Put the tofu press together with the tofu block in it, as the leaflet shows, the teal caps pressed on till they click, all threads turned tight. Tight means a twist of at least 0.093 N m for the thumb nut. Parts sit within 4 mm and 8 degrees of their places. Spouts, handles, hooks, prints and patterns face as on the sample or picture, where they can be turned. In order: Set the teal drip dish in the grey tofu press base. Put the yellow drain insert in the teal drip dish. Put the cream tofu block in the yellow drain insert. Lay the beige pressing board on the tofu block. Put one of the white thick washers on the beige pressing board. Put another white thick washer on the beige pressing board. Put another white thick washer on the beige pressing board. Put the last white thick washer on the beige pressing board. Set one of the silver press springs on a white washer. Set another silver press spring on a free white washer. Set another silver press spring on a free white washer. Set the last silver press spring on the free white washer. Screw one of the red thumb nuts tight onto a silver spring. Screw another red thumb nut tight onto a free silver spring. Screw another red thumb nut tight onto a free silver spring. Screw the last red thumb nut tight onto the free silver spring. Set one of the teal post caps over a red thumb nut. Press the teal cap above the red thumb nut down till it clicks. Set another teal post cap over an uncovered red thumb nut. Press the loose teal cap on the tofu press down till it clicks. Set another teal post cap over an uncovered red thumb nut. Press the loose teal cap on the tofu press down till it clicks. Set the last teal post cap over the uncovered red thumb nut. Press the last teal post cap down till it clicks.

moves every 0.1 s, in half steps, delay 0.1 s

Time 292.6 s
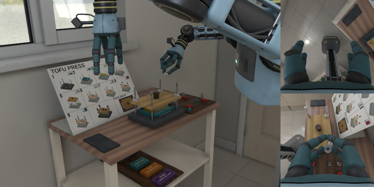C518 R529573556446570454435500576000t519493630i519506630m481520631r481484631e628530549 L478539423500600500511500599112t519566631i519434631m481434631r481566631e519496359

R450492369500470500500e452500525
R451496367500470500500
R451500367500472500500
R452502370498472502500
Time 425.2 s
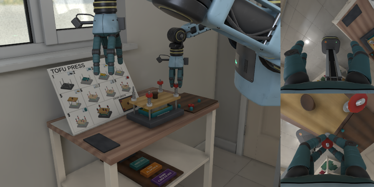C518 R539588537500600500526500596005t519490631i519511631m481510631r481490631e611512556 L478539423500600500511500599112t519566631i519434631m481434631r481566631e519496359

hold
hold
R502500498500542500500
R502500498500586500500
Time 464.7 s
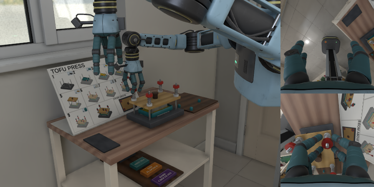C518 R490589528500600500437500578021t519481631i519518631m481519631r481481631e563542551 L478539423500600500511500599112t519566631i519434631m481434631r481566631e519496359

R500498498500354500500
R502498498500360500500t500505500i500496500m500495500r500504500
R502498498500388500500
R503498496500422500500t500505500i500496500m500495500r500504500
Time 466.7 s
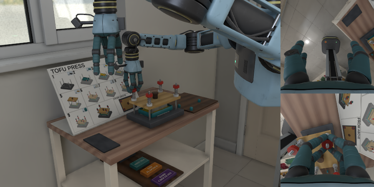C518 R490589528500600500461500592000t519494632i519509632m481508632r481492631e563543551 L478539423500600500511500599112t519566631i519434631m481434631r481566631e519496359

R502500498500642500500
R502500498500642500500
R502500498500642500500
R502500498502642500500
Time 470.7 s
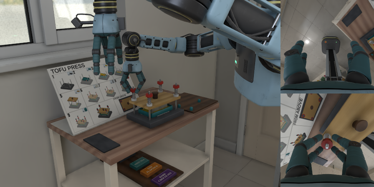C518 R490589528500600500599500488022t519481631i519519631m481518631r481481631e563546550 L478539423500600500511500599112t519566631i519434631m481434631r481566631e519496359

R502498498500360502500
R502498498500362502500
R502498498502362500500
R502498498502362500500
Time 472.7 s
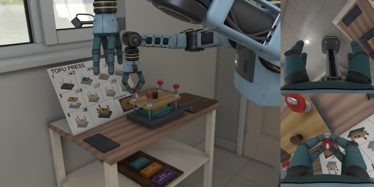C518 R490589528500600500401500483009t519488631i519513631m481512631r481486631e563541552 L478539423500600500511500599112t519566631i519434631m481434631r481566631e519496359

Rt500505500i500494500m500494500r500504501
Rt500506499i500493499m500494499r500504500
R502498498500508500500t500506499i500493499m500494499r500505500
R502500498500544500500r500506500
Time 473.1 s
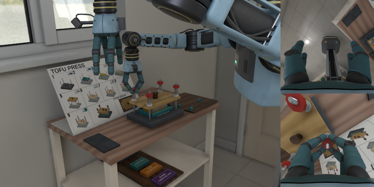C518 R490589528500600500402500483003t519491632i519510632m481509632r481490631e563541552 L478539423500600500511500599112t519566631i519434631m481434631r481566631e519496359

R502500498500586500500t500503499i500496499m500497499r500504500
R502500498500618500500t500506497i500491496m500491496r500506497
R502500498500634500500i500490496r500506497
R502500498500640500500
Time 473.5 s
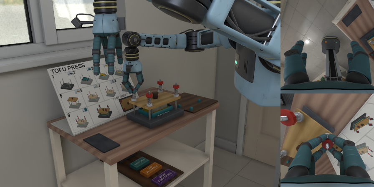C518 R490589528500600500404500528000t519493631i519509632m481509632r481492632e563542552 L478539423500600500511500599112t519566631i519434631m481434631r481566631e519496359

R502498498500642500500t499505498m500492497
R502498498500642500500
R502498498500642500500
R502500498500642500500
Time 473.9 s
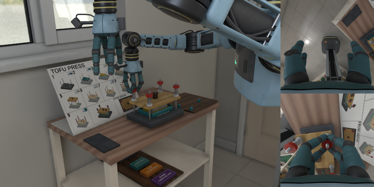C518 R490589528500600500452500588000t519493631i519508632m481508632r481492631e563543551 L478539423500600500511500599112t519566631i519434631m481434631r481566631e519496359

R502500498502642500500
R502498498502642500500
R502498498500640500500
R502500498500642500500
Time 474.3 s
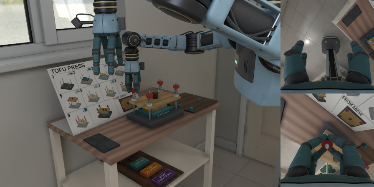C518 R490589528500600500528500596000t519493631i519508632m481508632r481492631e563544551 L478539423500600500511500599112t519566631i519434631m481434631r481566631e519496359

R502500498500642500500
R502500498500642500500
R502498498500642500500
R502500498500642500500
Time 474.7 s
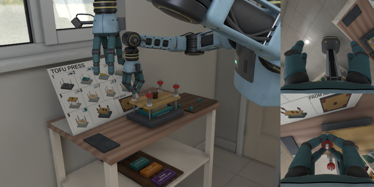C518 R490589528500600500588500547000t519493631i519508632m481508632r481492631e563545551 L478539423500600500511500599112t519566631i519434631m481434631r481566631e519496359

R502500498500642500500
R502498498500642500500
R502500498500640500500
R502500498500640500500
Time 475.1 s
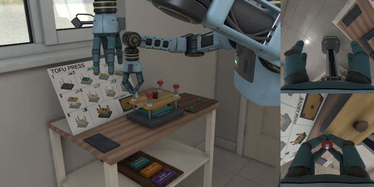C518 R490589528500600500596500471000t519493631i519508632m481508632r481492631e563546550 L478539423500600500511500599112t519566631i519434631m481434631r481566631e519496359

R502500498500642500500
R502500498500642500500
R502500498500642498500
R502498498500642498500
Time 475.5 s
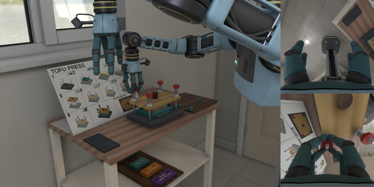C518 R490589528499600500547500412000t519493631i519508632m481508632r481492631e563548550 L478539423500600500511500599112t519566631i519434631m481434631r481566631e519496359

R502498498500642500500
R502500498500642500500
R502500498500634500500
R502500498500598500500t500501499i500497498m500497498r500502498
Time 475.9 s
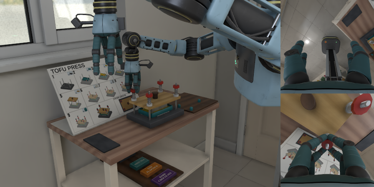C518 R490589528500600500470500405000t519493631i519508632m481508632r481492631e563550549 L478539423500600500511500599112t519566631i519434631m481434631r481566631e519496359

Rt500494500i500505499m500505499r500495499
R502498498500522500500t500489500i500510499m500510499r500490500
Rt500489500i500510499m500511500r500490500
Ri500510500m500510500r500490501
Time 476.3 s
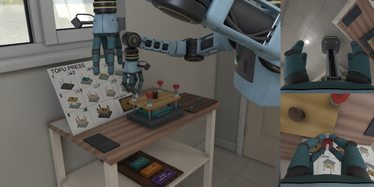C518 R490589528500600500441500420012t519485631i519514631m481513631r481486631e562551548 L478539423500600500511500599112t519566631i519434631m481434631r481566631e519496359

R502498498t500497500i500504500m500504500r500496500
Ri500501500r500499500
R502500498500494500500t500501500m500499500
R502498498500460500500r500501500
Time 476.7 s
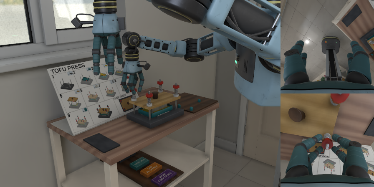C518 R490589528500600500440500420023t519481631i519520631m481520631r481480631e562551548 L478539423500600500511500599112t519566631i519434631m481434631r481566631e519496359

R502498498500420500500
R502498498500390500500
R502498498500376500500
R502498498500372500500
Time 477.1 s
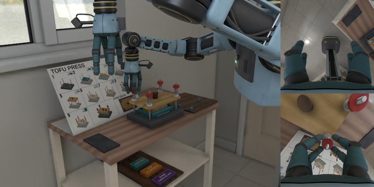C518 R490589528500600500479500402022t519482631i519519631m481519631r481481631e563550549 L478539423500600500511500599112t519566631i519434631m481434631r481566631e519496359

R502498498500370502500
R502498498500368502500
R502498498500368502500
R502496498502370500500
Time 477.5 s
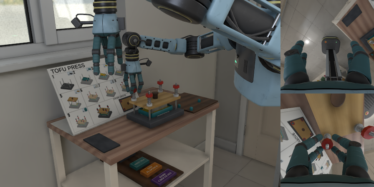C518 R490589528500600500549500413022t519482631i519519631m481519631r481481631e563548549 L478539423500600500511500599112t519566631i519434631m481434631r481566631e519496359

R503498496502370500500
R501498496500370500500
R500498498500368500500
R502498498500370500500
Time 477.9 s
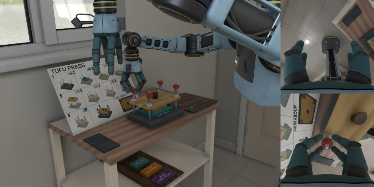C518 R490589528500600500595500468022t519482631i519519631m481519631r481481631e563546550 L478539423500600500511500599112t519566631i519434631m481434631r481566631e519496359

R502498498500370500500
R502498498500370500500
R502498498500374500500t500505500i500495500m500495500r500505500
R502498498500398502500
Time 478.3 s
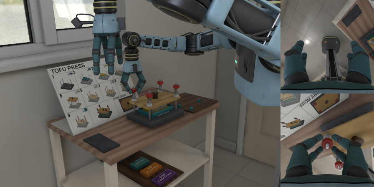C518 R490589528500600500592500539021t519482631i519519631m481519631r481482631e563545550 L478539423500600500511500599112t519566631i519434631m481434631r481566631e519496359

R502498498500428502500t500505500i500495500m500495500r500505500
R502498498500460502500t500505500i500495500m500495500r500505500
Rt500505500i500495500m500495500r500505500
Rt500506500i500495500m500495500r500505500
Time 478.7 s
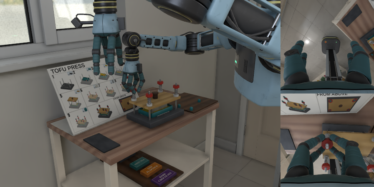C518 R490589528500600500570500572009t519488631i519513631m481512631r481487631e563544551 L478539423500600500511500599112t519566631i519434631m481434631r481566631e519496359

Rt500504500i500500499m500495500r500506500
Rt500500499m500495500r500506500
Ri500500499m500494499r500507499
Rt500505498i500493498m500495497r500506497
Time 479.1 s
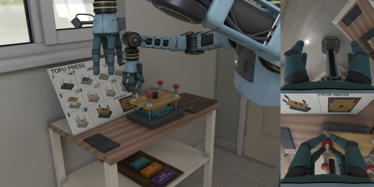C518 R490589528500600500569501572007t519490631i519514631m481509632r481491632e563544551 L478539423500600500511500599112t519566631i519434631m481434631r481566631e519496359

Ri500492498m500495497
Rr500505497
hold
hold
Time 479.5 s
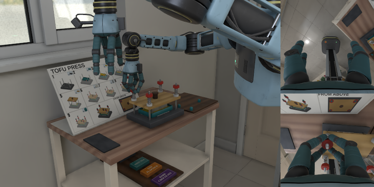C518 R490589528500600500569501572003t519492631i519511631m481508631r481492631e563544551 L478539423500600500511500599112t519566631i519434631m481434631r481566631e519496359

R502498498500544500500t499504499
R502498498500588500500
R502498498500624500500
R502498498500638500500
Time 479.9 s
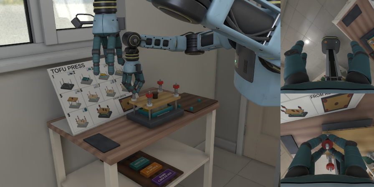C518 R490589528499600500586501551002t519492631i519511631m481508631r481492631e563545551 L478539423500600500511500599112t519566631i519434631m481434631r481566631e519496359

R502498498500642500500
R504498499500636500500
R504498499500600500500
Rt500507497i500498499r500499500
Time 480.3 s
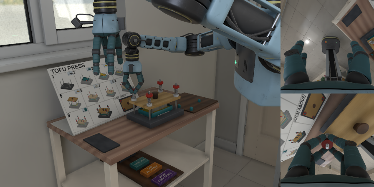C518 R490589528499600500598501478003t518489633i519509630m481510631r481496630e563546550 L478539423500600500511500599112t519566631i519434631m481434631r481566631e519496359

hold
Ri500498499r500500499
hold
hold
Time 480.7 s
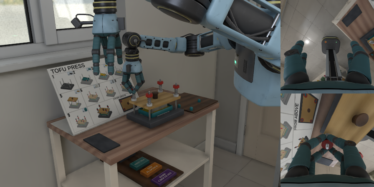C518 R490590528499600500593501463000t519491632i519507629m481509631r481495629e563546550 L478539423500600500511500599112t519566631i519434631m481434631r481566631e519496359

Rt500504498i500501500m500496498r500499500
Rt500499499i500505501m500501499r500494501
Rt500492499i500511501m500508500r500488501
Rt499491500i500512502m500510501r500486502
R502496500t499491500i500514502m500510501r500485502
Ri500508501m500505500r500489501
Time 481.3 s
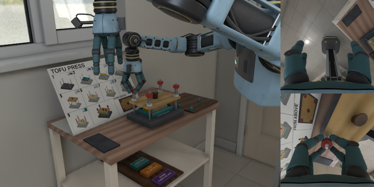C518 R490589528499600500593501463016t519483631i519515630m481516631r481486630e563546550 L478539423500600500511500599112t519566631i519434631m481434631r481566631e519496359

Rt500499500i500503501r500496501
Rr500500501
Ri500499500r500502500
hold
hold
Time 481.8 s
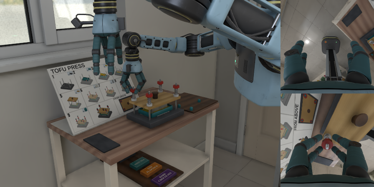C518 R490589528499600500593501462023t518481631i519520631m481520631r481480631e563546550 L478539423500600500511500599112t519566631i519434631m481434631r481566631e519496359

R502488498
R502476498
R508456503
R514440514t500499500i500501500m500501500r500498500
R534438541500498500500
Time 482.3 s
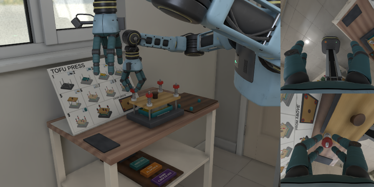C518 R490586528499600500593501462023t518481631i519520631m481520631r481481631e563545550 L478539423500600500511500599112t519566631i519434631m481434631r481566631e519496359

R553448568500496500500
R570464591500494498500t500499500
R578476602500494498500
R582482605500494498500
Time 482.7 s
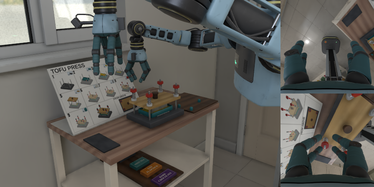C518 R497578537499600500593501464025t518480631i519520631m481520631r481479631e570540555 L478539423500600500511500599112t519566631i519434631m481434631r481566631e519496359

R581486607500494500500
R582488605500494500500
R582494605500494500500
R578510600500494500500
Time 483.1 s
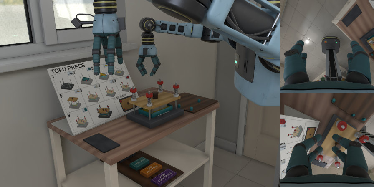C518 R510576555499600500594500467025t518479631i519520631m481520631r481479631e586531560 L478539423500600500511500599112t519566631i519434631m481434631r481566631e519496359

R571532595502494500500
R558566575502494498500
R541596552502494498500
R526616530
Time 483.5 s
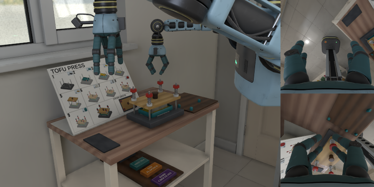C518 R521580570499600499596500471025t518479631i519520631m481520631r481479631e598521559 L478539423500600500511500599112t519566631i519434631m481434631r481566631e519496359

R514624514502494500500
R509616505
R506600499
R505574497500496502500
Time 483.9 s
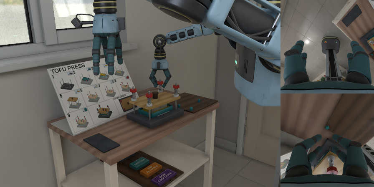C518 R524600575500600500596500474025t518479631i519521631m481520631r481479631e597523560 L478539423500600500511500599112t519566631i519434631m481434631r481566631e519496359

R503550496
R500526498
R500512498502500500500
hold
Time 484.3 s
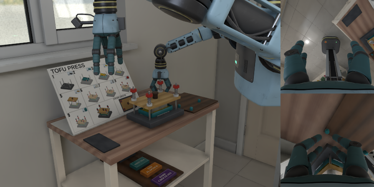C518 R525610575500600499597500475025t518479631i519521631m481520631r481479631e595527560 L478539423500600500511500599112t519566631i519434631m481434631r481566631e519496359

hold
hold
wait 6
R501506496
R501516496
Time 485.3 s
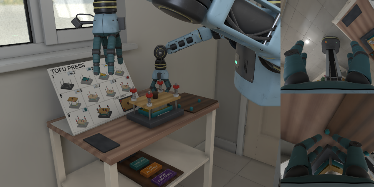C518 R525611575500600500597500475025t518479631i519521631m481520631r481479631e595527560 L478539423500600500511500599112t519566631i519434631m481434631r481566631e519496359

R501532496
R502542498
R502542498
R502532498
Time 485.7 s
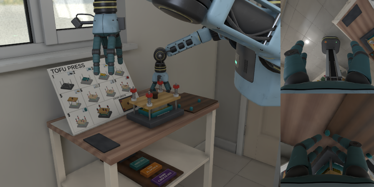C518 R524615574500600500597500475025t518479631i519521631m481520631r481479631e593529560 L478539423500600500511500599112t519566631i519434631m481434631r481566631e519496359

hold
R502506498
hold
Rt500505500i500495500m500495500r500505500
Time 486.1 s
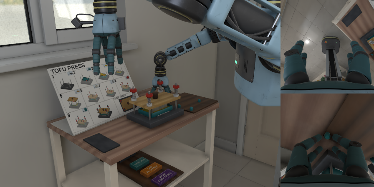C518 R524619574500600500597500475025t518479631i519521631m481520631r481479631e592531560 L478539423500600500511500599112t519566631i519434631m481434631r481566631e519496359

hold
R500500498t500505500i500495500m500495500r500506500
Rt500506500i500495500m500495500r500506500
Rt500505500i500495500m500495500r500505500
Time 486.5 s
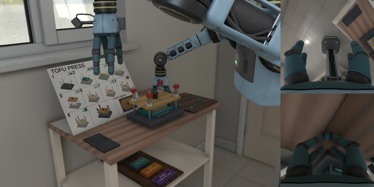C518 R524619574500600500597500475016t518484631i519516631m481516631r481483631e592531560 L478539423500600500511500599112t519566631i519434631m481434631r481566631e519496359

R502498498i500497500m500495500r500506500
Rt500500499i500500499m500495500r500506500
Rm500495500r500506500
Ri500499499m500495500r500506500
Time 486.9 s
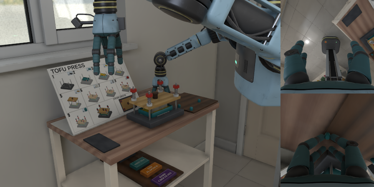C518 R524619574500600500597500475013t518486632i519515632m481511631r481490631e592531560 L478539423500600500511500599112t519566631i519434631m481434631r481566631e519496359

Rm500495500
Rt500503499i500495498m500497498r500503498
Rt500506498i500491497m500493496r500508496
R502496498
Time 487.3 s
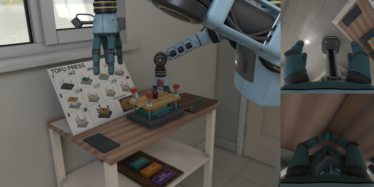C518 R524619574500600500597500475013t518486631i519515631m481507631r481494632e592531560 L478539423500600500511500599112t519566631i519434631m481434631r481566631e519496359

R502488498
R500474498500498500500
R500448498500494500500
R502422498500486500500
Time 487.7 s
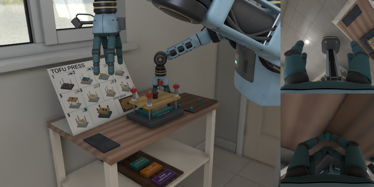C518 R524618574500600500597500475011t518487631i519514631m481507630r481495631e593530560 L478539423500600500511500599112t519566631i519434631m481434631r481566631e519496359

R503394496500474500500
R502376498500464500500
R501364496500458500500
R497360492500456500500
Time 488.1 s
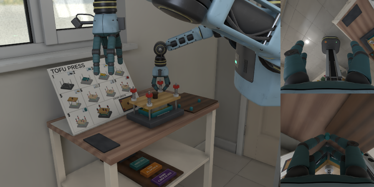C518 R524604574500600501599500487011t518487631i519514631m481507630r481495631e596524560 L478539423500600500511500599112t519566631i519434631m481434631r481566631e519496359

R491362476498454500500
R481370461498454500500
R465400432498454498500
R451432406500454498500
